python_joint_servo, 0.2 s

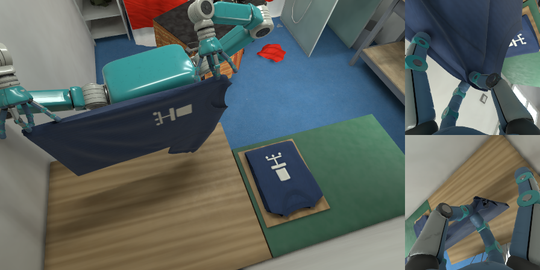R joints 155 108 -80 109 -70 114 40, 282 -432 538, 67 -4 -74, -74 4 -67, 0, tips 0 -8 121, 75 0 122, 0 4 119, -84 0 118. L joints 146 73 -68 113 -67 102 -106, 319 185 534, 68 -3 -73, -73 5 -68, 1, tips 0 2 122, 75 0 122, 0 -12 124, -75 0 122. Torso joints 371. Base. Camera 837 -105 1132, -46 21 -86, 41 91 0
right.servo_j([2.701, 1.891, -1.389, 1.909, -1.224, 1.986, 0.693])
right.gripper.move(0.000)
right.move_thumb(0.000, -0.008, 0.121)
right.move_index(0.075, 0.000, 0.122)
right.move_middle(0.000, 0.004, 0.119)
right.move_ring(-0.084, 0.000, 0.118)
left.servo_j([2.541, 1.280, -1.187, 1.977, -1.171, 1.776, -1.857])
left.gripper.move(0.001)
left.move_thumb(0.000, 0.002, 0.122)
left.move_index(0.075, 0.000, 0.122)
left.move_middle(0.000, -0.012, 0.124)
left.move_ring(-0.075, 0.000, 0.122)
torso.move(0.371)
base.move(0.000, 0.000, 0.000)

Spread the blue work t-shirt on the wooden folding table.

right.servo_j([2.701, 1.891, -1.389, 1.908, -1.225, 1.986, 0.692])
right.move_thumb(0.000, 0.018, 0.099)
right.move_index(0.076, 0.000, 0.122)
right.move_middle(0.000, -0.028, 0.087)
left.servo_j([2.541, 1.281, -1.186, 1.979, -1.171, 1.777, -1.857])
left.gripper.move(0.000)
left.move_thumb(0.000, -0.027, 0.095)
left.move_middle(0.000, 0.030, 0.081)
left.move_ring(-0.076, 0.000, 0.122)
